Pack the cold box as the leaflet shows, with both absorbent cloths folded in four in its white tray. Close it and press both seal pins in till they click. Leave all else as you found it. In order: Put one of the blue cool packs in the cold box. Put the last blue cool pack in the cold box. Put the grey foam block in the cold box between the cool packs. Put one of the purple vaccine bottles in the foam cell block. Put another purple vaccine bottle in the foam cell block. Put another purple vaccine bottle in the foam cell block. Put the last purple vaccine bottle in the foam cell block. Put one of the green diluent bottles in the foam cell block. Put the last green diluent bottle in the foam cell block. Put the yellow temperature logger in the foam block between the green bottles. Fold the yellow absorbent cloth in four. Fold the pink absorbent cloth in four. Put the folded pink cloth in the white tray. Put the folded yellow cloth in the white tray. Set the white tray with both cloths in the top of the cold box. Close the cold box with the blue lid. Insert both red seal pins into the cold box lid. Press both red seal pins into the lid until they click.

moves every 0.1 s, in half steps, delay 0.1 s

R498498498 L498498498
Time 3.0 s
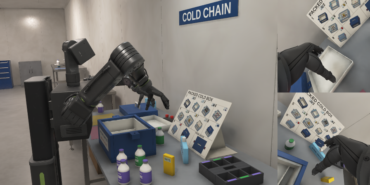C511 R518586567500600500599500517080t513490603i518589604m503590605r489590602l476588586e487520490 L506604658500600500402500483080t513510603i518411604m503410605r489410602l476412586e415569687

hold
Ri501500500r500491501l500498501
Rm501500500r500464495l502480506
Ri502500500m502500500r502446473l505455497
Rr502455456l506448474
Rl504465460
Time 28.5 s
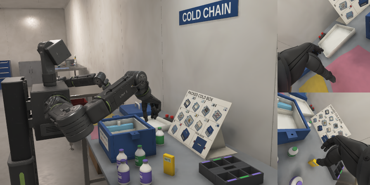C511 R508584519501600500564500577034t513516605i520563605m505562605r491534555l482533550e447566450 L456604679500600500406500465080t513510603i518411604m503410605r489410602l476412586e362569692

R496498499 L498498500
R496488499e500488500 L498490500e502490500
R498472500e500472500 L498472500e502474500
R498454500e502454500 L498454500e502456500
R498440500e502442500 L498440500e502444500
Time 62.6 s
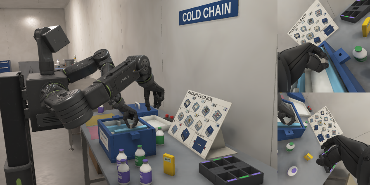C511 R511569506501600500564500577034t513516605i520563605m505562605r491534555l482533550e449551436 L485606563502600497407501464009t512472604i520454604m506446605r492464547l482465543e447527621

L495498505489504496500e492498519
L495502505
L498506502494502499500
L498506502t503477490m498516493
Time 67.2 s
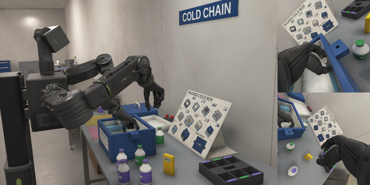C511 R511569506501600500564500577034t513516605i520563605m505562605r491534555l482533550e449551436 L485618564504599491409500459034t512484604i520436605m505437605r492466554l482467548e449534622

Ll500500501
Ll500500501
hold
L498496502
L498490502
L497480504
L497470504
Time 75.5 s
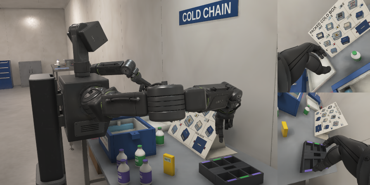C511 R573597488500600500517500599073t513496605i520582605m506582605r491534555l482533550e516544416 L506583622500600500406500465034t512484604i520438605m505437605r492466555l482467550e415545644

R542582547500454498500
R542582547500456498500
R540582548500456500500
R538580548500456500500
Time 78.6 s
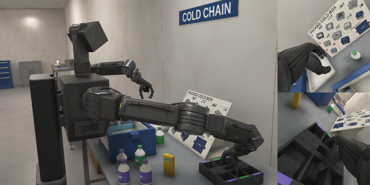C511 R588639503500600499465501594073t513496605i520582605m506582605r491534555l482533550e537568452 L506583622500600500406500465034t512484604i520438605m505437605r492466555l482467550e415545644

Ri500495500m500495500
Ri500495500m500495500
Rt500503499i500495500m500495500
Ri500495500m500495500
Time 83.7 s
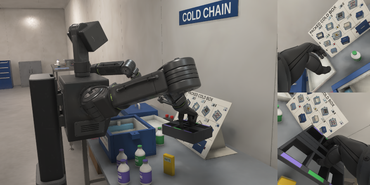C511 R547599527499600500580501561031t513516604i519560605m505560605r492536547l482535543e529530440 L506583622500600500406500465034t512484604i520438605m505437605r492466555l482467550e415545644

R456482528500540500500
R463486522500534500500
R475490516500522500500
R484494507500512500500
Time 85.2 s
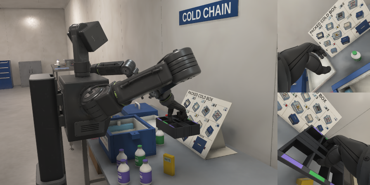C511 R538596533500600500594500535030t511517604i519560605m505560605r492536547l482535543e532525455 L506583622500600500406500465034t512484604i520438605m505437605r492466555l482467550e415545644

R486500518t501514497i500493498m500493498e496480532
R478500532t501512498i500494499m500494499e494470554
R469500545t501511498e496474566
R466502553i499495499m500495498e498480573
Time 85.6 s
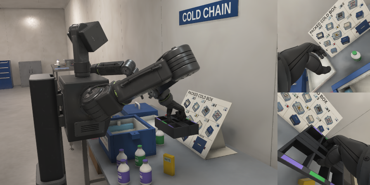C511 R537596536500600500594500535031t511516604i520560605m505560605r492536547l482535543e531522459 L506583622500600500406500465034t512484604i520438605m505437605r492466555l482467550e415545644

R463502554t502510498m500495498e493478578
R463502554e485472581
R463500556e483476578
R463502556m500496499e486488575
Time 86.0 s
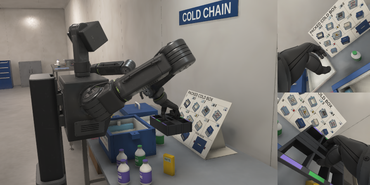C511 R531597545500600499594500535032t512515604i519560605m505560605r492536547l482535543e530518472 L506583622500600500406500465034t512484604i520438605m505437605r492466555l482467550e415545644

R465502555502500500500t501510499i500495499e489498567
R471502545
R478500532
R485500517
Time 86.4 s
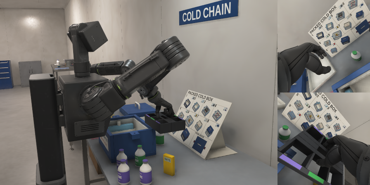C511 R525597554500600500594500535033t512515604i520560605m505561605r492536547l482535543e528517484 L506583622500600500406500465034t512484604i520438605m505437605r492466555l482467550e415545644

hold
R496498501
hold
hold
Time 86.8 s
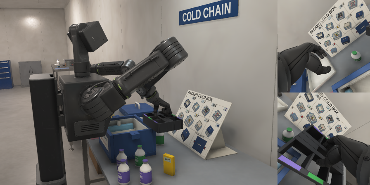C511 R524597557500600500594500535033t512514605i520560605m505561605r492536547l482535543e527517486 L506583622500600500406500465034t512484604i520438605m505437605r492466555l482467550e415545644

hold
B498503500
B493510500
B486520500
B478531500
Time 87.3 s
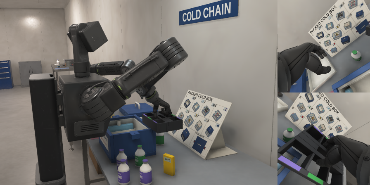C511 R523597558500600500594500535033t512514605i520560605m505561605r492536547l482535543e525517488 L506583622499600500406499465034t512484604i520438605m505437605r492466555l482467550e413545645

B472540500
B468547500
B465551500
B463552499
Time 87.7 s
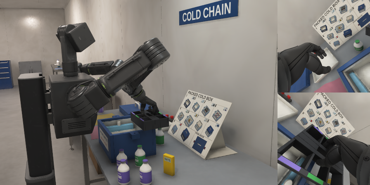C511 R506597569500600500594500535034t512514605i520560605m505561605r492536547l482535543e509517499 L488583634500600500406500465034t512484604i520438605m505437605r492466555l482467550e397545656

B464551499
B467547500
B471541500
B477534500
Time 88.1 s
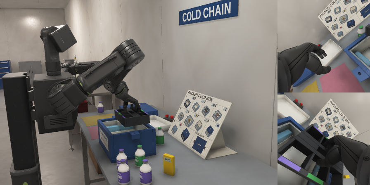C511 R484597584500600500594500535034t512514605i520561605m505561605r492536547l482535543e487517513 L466583649500600500406500465034t512484604i520438605m505437605r492466555l482467550e376545671

B484524500
B491513500
hold
R503500493
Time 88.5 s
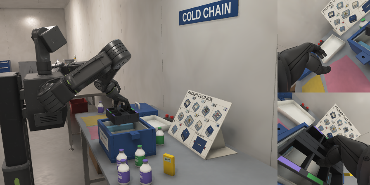C511 R473597592500600500594500535034t512514605i520561605m505561605r492536547l482535543e477517520 L455583657500600499406500465034t512484604i520438605m505437605r492466555l482467550e365544679

hold
Rt502511498i499495499
hold
hold
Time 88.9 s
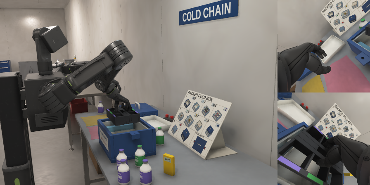C511 R474597591500600500594500535034t513514605i520561605m505561605r492536547l482535543e476517521 L456583656500600500406499465034t512484604i520438605m505437605r492466555l482467550e365545679

hold
hold
hold
hold
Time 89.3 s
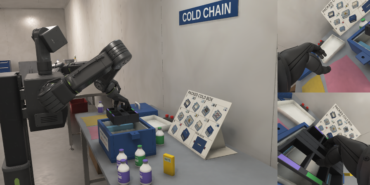C511 R473597592500600500594500535034t514514605i520561605m505561605r492536547l482535543e476517521 L456583656500600500406500465034t512484604i520438605m505437605r492466555l482467550e365545679

hold
R500504498
R503510496
R505518495
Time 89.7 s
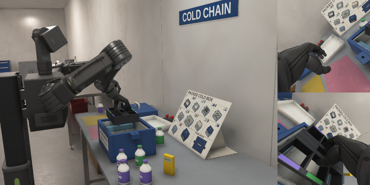C511 R473597592500600500594500535034t514514605i520561605m505561605r492536547l482535543e476517521 L456583656500600500406500465034t512484604i520438605m505437605r492466555l482467550e365545679

R507524495498498500500
R507528495
R507530495498498500500
R507532495498498500500
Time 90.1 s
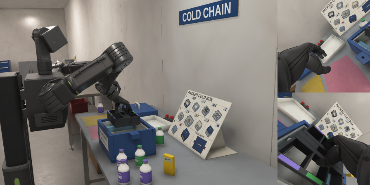C511 R474601591500600499593500536034t514514605i520561605m505561605r492536547l482535543e478519522 L456583656500600500406500465034t512484604i520438605m505437605r492466555l482467550e365545679

R505534495t499511498
R503536496
R501540496
R500542498e507524518
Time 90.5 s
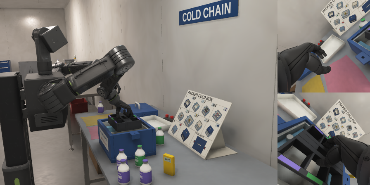C511 R476607591500600498593501536034t513514604i520561605m505561605r492536547l482535543e479523523 L456583656500600500406500465034t512484604i520438605m505437605r492466555l482467550e365545679

R498542498e505524519
R498542498e505524519
R498540498
R499534496
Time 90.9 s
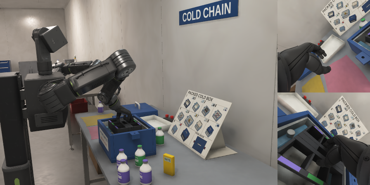C511 R476614591500600498593501537034t512514604i520561605m505561605r492536547l482535543e480527526 L456583656500600500406500465034t512484604i520438605m505437605r492466555l482467550e365545679

R498526498
R498516498
hold
hold
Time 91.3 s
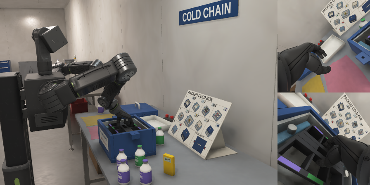C511 R476619591500600498593501537034t512514604i520561605m505561605r492536547l482535543e481530528 L456583656500600500406500465034t512484604i520438605m505437605r492466555l482467550e365545679

Rt502511498
hold
hold
R499500496500502500500
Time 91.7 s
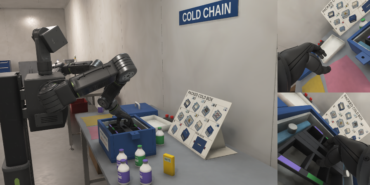C511 R476620591500600498593501537034t513514604i520561605m505561605r492536547l482535543e481531528 L456583656500600500406500465034t512484604i520438605m505437605r492466555l482467550e365545679

R499502496
R499504496500504500500
R500508498500504500500
R500512498500504500500
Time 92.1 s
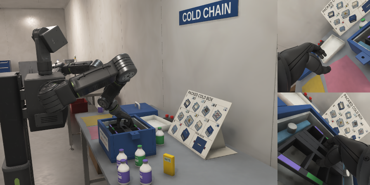C511 R476620591500600498593501535034t513514604i520561605m505561605r492536547l482535543e481531528 L456583656500600500406500465034t512484604i520438605m505437605r492466555l482467550e365545679

R498514498
R498516498
R498516498
R498520498
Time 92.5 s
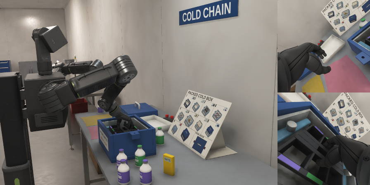C511 R476622591500600498594501534034t513514604i520561605m505561605r492536547l482535543e482533529 L456583656500600500406500465034t512484604i520438605m505437605r492466555l482467550e365545679

R498524498
R498528498
R498530498t500511498e502520513
R498530498e502518511
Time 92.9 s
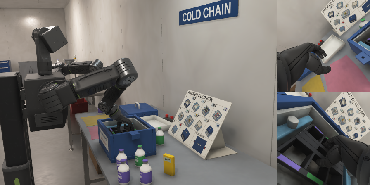C511 R476626591500600498594501534034t513514604i520561605m505561605r492536547l482535543e482536531 L456583656500600500406500465034t512484604i520438605m505437605r492466555l482467550e365545679

R498530498e499520514
R498526498
R498520498
R498514498
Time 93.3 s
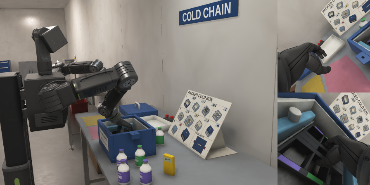C511 R476632591500600498594501534034t513514604i520561605m505561605r492536547l482535543e482539533 L456583656500600500406500465034t512484604i520438605m505437605r492466555l482467550e365545679

hold
hold
hold
R498500498
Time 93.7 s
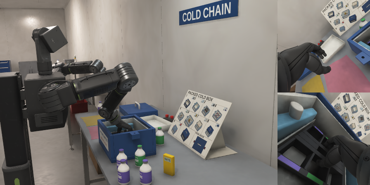C511 R476634591500600498594501534034t513514604i520561605m505561605r492536547l482535543e482541533 L456583656500600500406500465034t512484604i520438605m505437605r492466555l482467550e365545679

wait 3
Rt500506500i500497500m500497500
Rt500501500i500499500m500499500
Rt500499500i500501500m500501500
Rt500499500i500502500m500502500
Rt500498500i500503500m500503500
Rt500498500i500503500m500503500
Rt500492500i500509500m500510500r500500502l500500502
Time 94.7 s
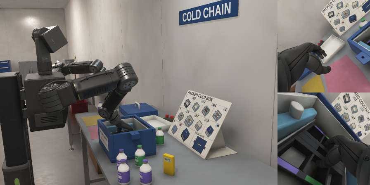C511 R476634591500600498594501534040t513511604i520564605m505564606r492536547l482535543e482541533 L456583656500600500406500465034t512484604i520438605m505437605r492466555l482467550e365545679

Rt500488500i500514500m500514500r500499503l500499503
Rt500489500i500513500m500513500r500499506l501498505
Rt500494500r500499505
Rl500500503
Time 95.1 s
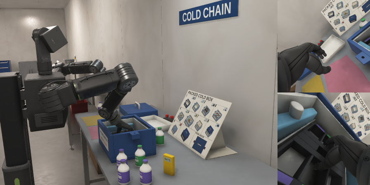C511 R476634591500600498594501534065t513500605i520578606m506578606r492535551l482533547e482541533 L456583656500600500406500465034t512484604i520438605m505437605r492466555l482467550e365545679

Ri500501500l500500501
Rr500500502l500500502
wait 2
R501494496
R501486496
R498478498r500499501
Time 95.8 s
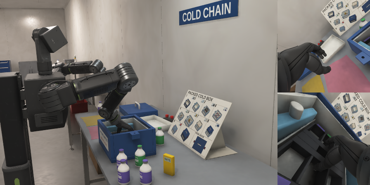C511 R476634591500600498594501534068t513499605i520579606m506579606r492534555l482533550e482541533 L456583656500600500406500465034t512484604i520438605m505437605r492466555l482467550e365545679

R498470498
R498466498
R498462498t500503500i500498500m500498500
R498452498t500508500i500492500m500492500e494464489
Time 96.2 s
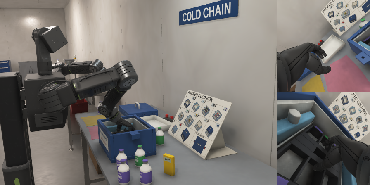C511 R476629591500600498594501534068t513499605i520579606m506579606r492533556l482533550e482538532 L456583656500600500406500465034t512484604i520438605m505437605r492466555l482467550e365545679

R498440498t500512500i500489500m500489500e490456486
R498424498t500503500i500499500m500499500r500500499e488444477
R498410498t500509500i500497500m500496499r500500498l500500499e485440471
R499402496t500502500i500497500m500497500r500501500l501500500e484438464
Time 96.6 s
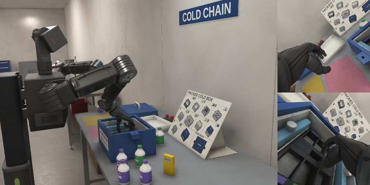C511 R476620591500600498594501534050t513508605i520571606m505571606r492533556l482533550e481531529 L456583656500600500406500465034t512484604i520438605m505437605r492466555l482467550e365545679

R502402490t500503500i500498500m500496500e483440458
R510418469t500510499i500494499m500493499r500501499l500500499e488450443
R520436447t500501500i500500499m500499500r499500500l500500501e494460424
R531454422t500507499i500496499m500496499r500500499l500500499e500472402
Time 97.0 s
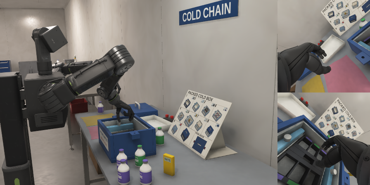C511 R476605589500600498594501534043t513512605i520569606m505568605r492534555l483533550e479521522 L456583656500600500406500465034t512484604i520438605m505437605r492466555l482467550e365545679

R538468405t500495500i500501500m500502500r500499501l500500501e501482386
R542476396t500496500e499492378
R543478392500500500500r500500501e492498370
R543478392e484506367
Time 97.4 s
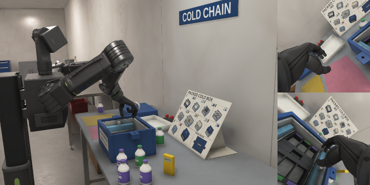C511 R482598576500600499594501534041t513513604i520567605m505566605r492534555l482533550e479517504 L456583656500600500406500465034t512484604i520438605m505437605r492466555l482467550e365545679

R543480390e475510365
R543480390500500500500e471532360
R543480392e466548357
R545478392e461568360
